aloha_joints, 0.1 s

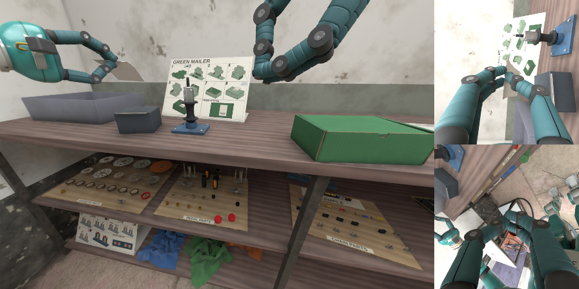R joints 105 74 -72 130 -79 56 36, 391 -57 193, 16 50 -85, -67 -58 -47, 0, tips 0 -3 145, 12 5 146, -12 5 146. L joints 34 80 -26 115 -21 -7 101, 587 255 214, 85 -53 -3, -4 -1 -100, 0, tips 0 5 145, 12 -8 146, -12 -8 146. Torso joints 455. Base. Head 0 25. Camera 198 0 182, 91 0 -42, 0 -100 0
[0.600, 1.392, -0.451, 2.006, -0.363, -0.123, 1.757, 0.00, 0.000, 0.005, 0.145, 0.012, -0.008, 0.146, -0.012, -0.008, 0.146, 1.827, 1.296, -1.248, 2.273, -1.380, 0.984, 0.630, 0.00, 0.000, -0.003, 0.145, 0.012, 0.005, 0.146, -0.012, 0.005, 0.146, 0.455, 0.000, 0.000, 0.000, 0.001, 0.438]

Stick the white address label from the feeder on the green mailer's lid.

[0.630, 1.413, -0.524, 2.131, -0.417, -0.227, 1.808, 0.00, 0.000, -0.005, 0.140, 0.012, 0.000, 0.143, -0.012, -0.001, 0.143, 1.830, 1.296, -1.247, 2.274, -1.379, 0.986, 0.632, 0.00, 0.000, -0.001, 0.144, 0.012, 0.004, 0.145, -0.012, 0.004, 0.146, 0.455, 0.000, 0.000, 0.000, 0.000, 0.437]
